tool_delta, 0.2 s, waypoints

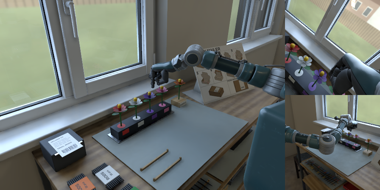R 41 351 848, -33 94 9, -80 -33 50, 0, tips 21 44 80, 17 48 125, 6 43 74, -10 40 67, -22 39 60. Base. Camera 1329, -1 42 91, 100 3 0

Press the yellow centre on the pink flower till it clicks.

R457492492500500500500t500500500i499500500m500500501r500500500l500500500 B500500500
